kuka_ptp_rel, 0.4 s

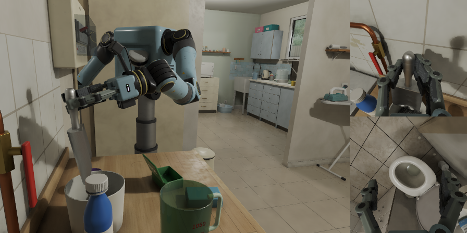R joints 25 24 85 23 -110 -2, 486 -406 60, 0 0 -100, 0 100 0, 104. L joints 44 27 64 70 -49 127, 758 384 305, 89 -39 -24, -42 -90 -9, 19. Torso joints 538. Camera 1059 819 407, -84 -49 -25, -51 86 4

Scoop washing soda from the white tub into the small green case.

L: PTP_REL {A1 -2.09, A2 -2.03, A3 -8.35, A4 10.48, A5 4.92, A6 -13.94}
L: GRIP(0.0)
